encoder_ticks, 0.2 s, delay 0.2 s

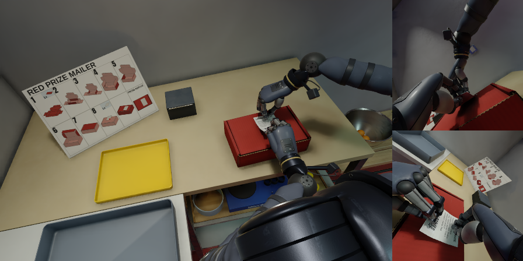R joints 50 25 -60 78 75 -57 -35, 572 -28 101, 2 6 -100, 31 95 6, 0, tips 14 47 122, 22 51 126, 4 48 124, -12 51 121, -27 53 109. L joints 12 16 -67 96 99 59 -82, 497 -19 111, 84 -11 -53, -53 6 -85, 0, tips 15 -44 123, 24 -56 124, 6 -56 124, -10 -43 56, -22 -42 51. Torso joints 780. Base. Camera 39 307 739, 66 -9 -75, -28 -95 -13
2617,2327,1370,2939,2897,1400,1654,0,14,47,122,22,51,126,4,48,124,-12,51,121,-27,53,109,2187,2233,1286,3140,3179,2720,1113,0,15,-44,123,24,-56,124,6,-56,124,-10,-43,56,-22,-42,51,780,0,0,2048

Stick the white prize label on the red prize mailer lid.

2609,2330,1365,2954,2882,1400,1671,0,20,74,107,19,32,116,5,41,120,-12,51,121,-27,54,109,2186,2234,1266,3112,3158,2735,1150,0,15,-51,120,23,-51,122,6,-52,123,-10,-43,56,-21,-42,51,780,0,0,2048
